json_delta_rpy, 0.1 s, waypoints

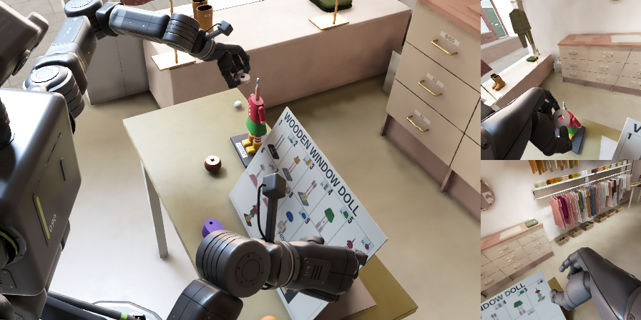R 570 -129 376, 28 70 -65, 93 -37 0, 24, tips 15 20 124, 15 74 125, 6 43 74, -10 40 66, -21 39 60. L 420 452 278, 45 -19 -87, -39 -92 0, 20, tips 17 -22 106, 17 -70 108, 6 -44 68, -10 -42 60, -22 -40 54. Base. Camera 424 -565 982, -1 72 -70, 100 2 1

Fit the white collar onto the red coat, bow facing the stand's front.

{"right": {"position": {"x": 0.1, "y": 0.1, "z": 0.0}, "rotation": {"roll": -0.1, "pitch": -0.3, "yaw": 0.6}, "thumb": {"thumb_x": 0.1, "thumb_y": -0.1, "thumb_z": 0.0}, "index": {"index_x": 0.0, "index_y": -0.1, "index_z": 0.0}, "middle": {"middle_x": 0.0, "middle_y": 0.1, "middle_z": 0.2}, "ring": {"ring_x": 0.0, "ring_y": 0.4, "ring_z": -1.0}, "little": {"little_x": -0.7, "little_y": 0.1, "little_z": -0.4}}, "left": {"position": {"x": 7.3, "y": 6.3, "z": 4.0}, "rotation": {"roll": 0.0, "pitch": 0.0, "yaw": 5.9}, "grip": 0.17, "thumb": {"thumb_x": -0.4, "thumb_y": -1.5, "thumb_z": -0.3}, "index": {"index_x": 0.3, "index_y": 4.8, "index_z": -1.5}, "middle": {"middle_x": 0.0, "middle_y": -0.1, "middle_z": -0.4}, "ring": {"ring_x": 0.3, "ring_y": 0.3, "ring_z": -0.5}, "little": {"little_x": 1.0, "little_y": 0.6, "little_z": -0.8}}, "base": {"forward": -0.1, "left": 0.3, "turn_left": 0.0}}
